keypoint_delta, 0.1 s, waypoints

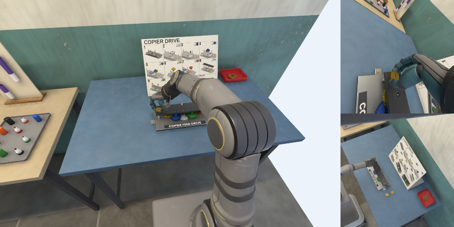R -55 496 495, 0 100 -1, -81 1 58, 19, tips 11 23 104, 20 54 105, 6 56 105. Base. Head -9 47. Camera 573, 0 73 69, 100 0 0

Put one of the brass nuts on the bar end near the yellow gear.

R501500502477500500519500499t502517495i499494498m499491496 B500500500 E499499
